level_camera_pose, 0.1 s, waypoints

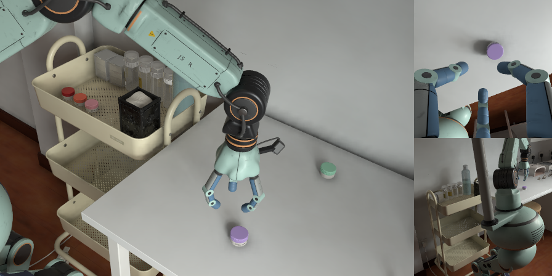R 93 713 707, -2 100 1, -10 1 -100, 52, tips 0 -34 146, 29 17 146, -29 17 146. Base. Camera 821, 4 62 78, 100 -6 0
R523678427498600501490501400052t500500500i500500500m500500500 B500500500

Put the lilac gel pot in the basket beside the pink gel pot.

R528687422499600500489500401052 B499500500
